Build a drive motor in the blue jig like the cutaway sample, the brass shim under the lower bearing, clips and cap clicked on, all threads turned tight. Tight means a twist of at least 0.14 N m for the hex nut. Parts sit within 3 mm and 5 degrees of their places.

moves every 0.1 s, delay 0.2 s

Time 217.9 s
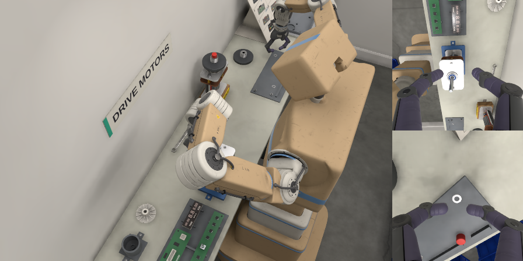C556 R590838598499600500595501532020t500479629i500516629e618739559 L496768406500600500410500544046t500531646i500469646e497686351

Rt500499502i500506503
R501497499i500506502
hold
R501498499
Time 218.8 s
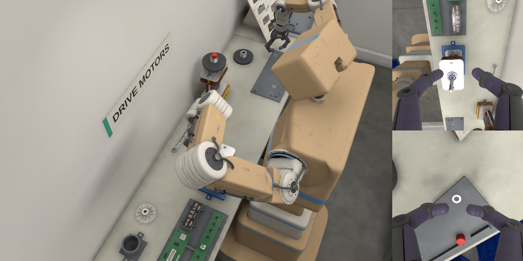C556 R590838598499600500595501532025t500479630i500520630e617740559 L496768406500600500410500544046t500531646i500469646e497686351

R500516498
R500509499
hold
hold
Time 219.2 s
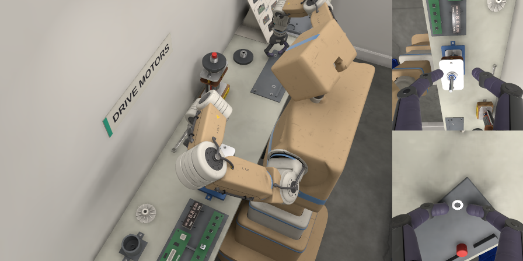C556 R590846597500600499595500532024t500480630i500520630e614743559 L496768406500600500410500544046t500531646i500469646e497686351

Ri500500501
Rt500506501i500496501
hold
Rt500504501i500496501
Rt500502500i500496500
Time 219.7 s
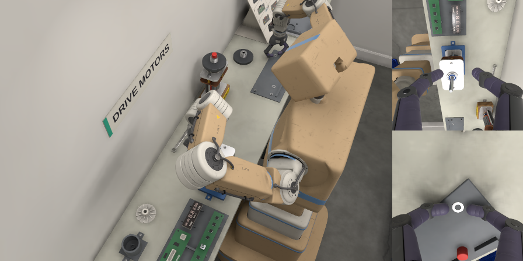C556 R590846597500600500595500532018t500484630i500518630e614743559 L496768406500600500410500544046t500531646i500469646e497686351

Rt500502500i500496500
Ri500496501
Rt500502501i500496501
Rt500499500i500499500
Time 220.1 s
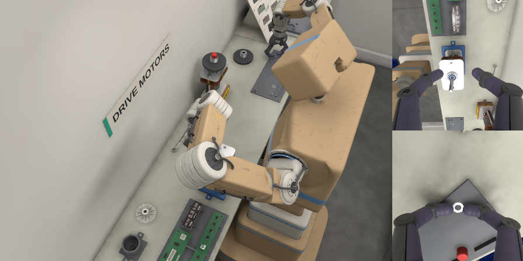C556 R590846597500600500595500532012t500486629i500515630e614743559 L496768406500600500410500544046t500531646i500469646e497686351

R501500498t500501499i500496498
hold
Rt500502499i500496498
Ri500496499
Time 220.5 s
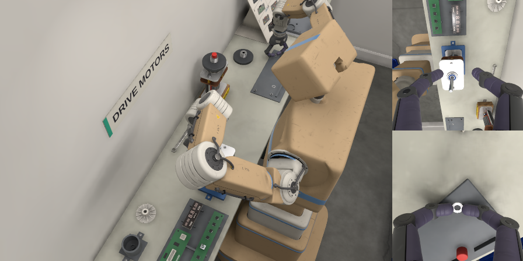C556 R590846597500600500595500532011t500486629i500513629e614743559 L496768406500600500410500544046t500531646i500469646e497686351

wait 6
R501498498
R501495498
R500491498
R498487495
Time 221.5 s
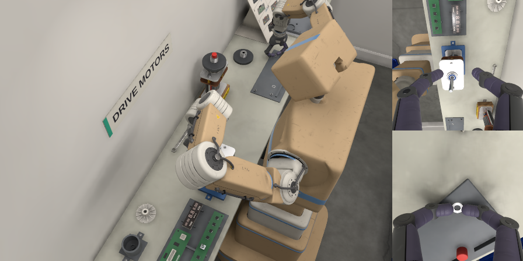C556 R590846597500600500595500532011t500486629i500513630e614743559 L496768406500600500410500544046t500531646i500469646e497686351

R496485489
R491482478
R487479468
R482475457
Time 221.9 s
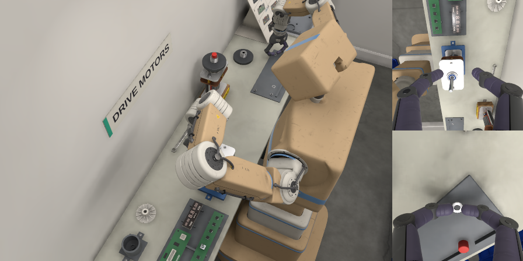C556 R588841593500600500595500532011t500486629i500513630e619740559 L496768406500600500410500544046t500531646i500469646e497686351

R479472449
R478471446
R477471444
R476471442
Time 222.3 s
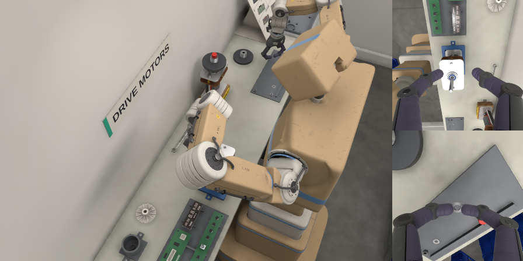C556 R581831576500600501595500532011t500486629i500513630e625736558 L496768406500600500410500544046t500531646i500469646e497686351

R476472442
R476473442e470484502
R476474443e460475499
R476474442e454469496
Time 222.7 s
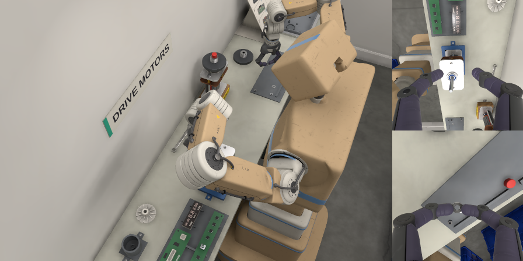C556 R571820553500600501595500532011t500486629i500513630e618732559 L496768406500600500410500544046t500531646i500469646e497686351

R477474442499500499500e451468492
R476473440e446468486
R476474440e445471481
R476474440e447467473
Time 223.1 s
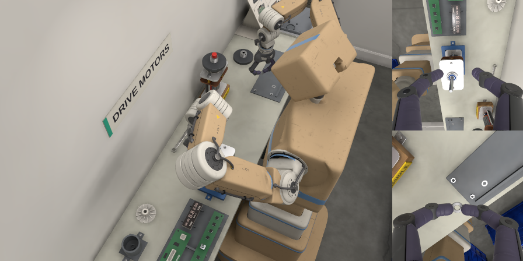C556 R560810531500600501595500532011t500486629i500513630e598719556 L496768406500600500410500544046t500531646i500469646e497686351

R477475442e451465466
R477474442e454469462
R476474441e458475460
R476474441e463479457
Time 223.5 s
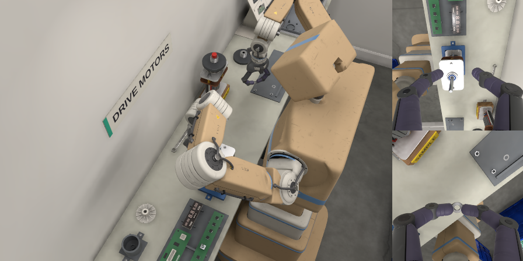C556 R550799507500600501595500532011t500486629i500513630e578705542 L496768405500600500410500544046t500531646i500469646e497686351

R477474442499499500500e469481455
R478474443e473483454
R478474445
R480476449
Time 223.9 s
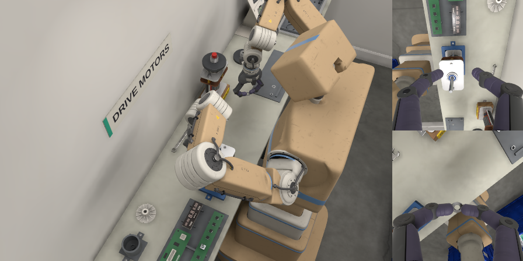C556 R538787480500600501594499533011t500486629i500513630e564696523 L495768405500600500410500544046t500531646i500469646e497686351

R482479456
R487484467
R492489478
R497494489
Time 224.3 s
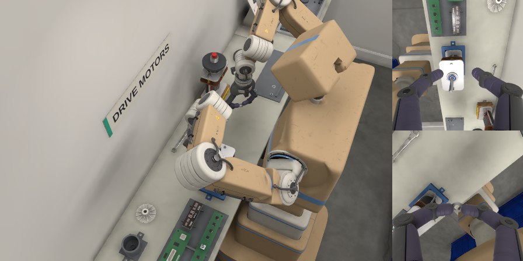C556 R530779462501600501594499533011t500486629i500513630e557692506 L495768405500600500410500544046t500531646i500469646e497686351

hold
hold
hold
hold
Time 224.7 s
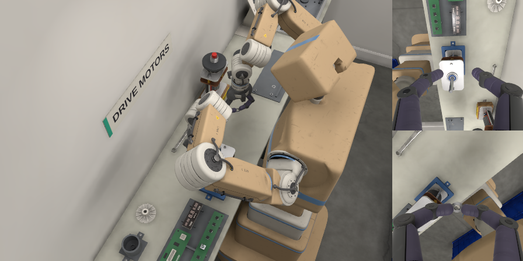C556 R529778459500600500594499533010t500486629i500513630e557692504 L495768405500600500410500544046t500531646i500469646e497686351

hold
R502499501
R502500502
R502500502
hold
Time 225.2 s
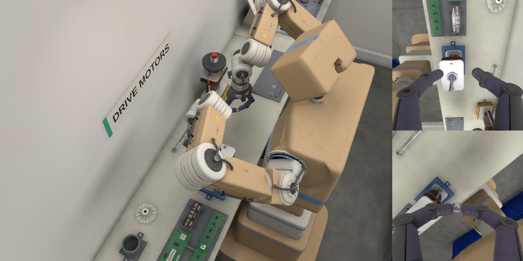C556 R529778459500600500594500533010t500486629i500513630e557692504 L495768405500600500410500544046t500531646i500469646e497686351

hold
hold
B500505500
B500516500
B500530500
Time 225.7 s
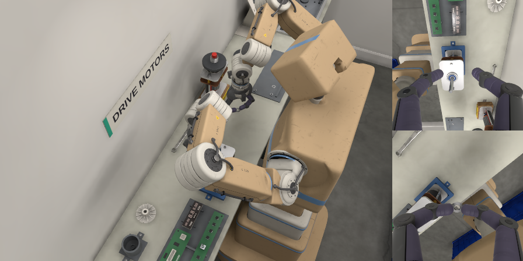C556 R529778459500600500594500533010t500486629i500513630e556692504 L495768405500600500410500544046t500531646i500469646e497686350

B500543500
B499553500
B499559500
B500561500
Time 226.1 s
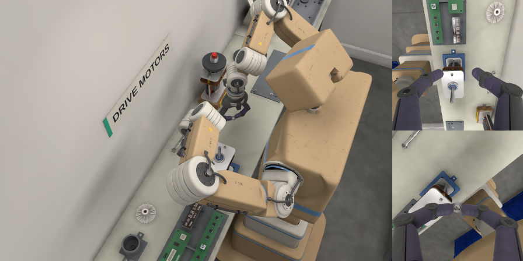C556 R522778444500600500594500533010t500486629i500513630e549692488 L488768390500600500410500544046t500531646i500469646e489686335

B500561501
B500555501
B499547500
B499536500
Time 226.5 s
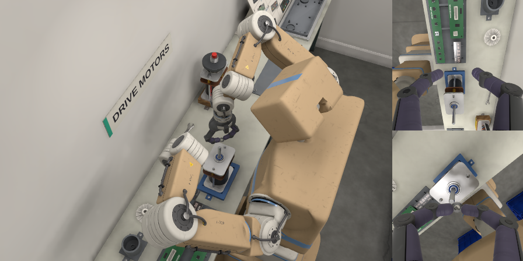C556 R509778419500600501594499533010t500486629i500513630e538692467 L475768365500600500410500544046t500531646i500469646e478686313

B500523500
B500511500
hold
hold
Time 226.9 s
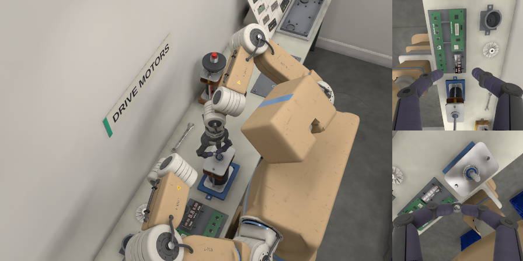C556 R506778412500600500594500533010t500486629i500513630e534692458 L472768358500600500410500544046t500531646i500469646e474686304

hold
hold
hold
hold
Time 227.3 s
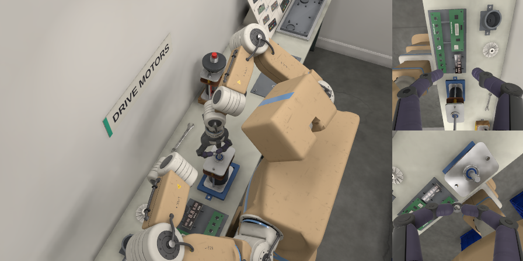C556 R506778412500600500594500533010t500486629i500513630e533692457 L472768358500600500410500544046t500531646i500469646e474686303

hold
R501511501
R501524500
R501534500
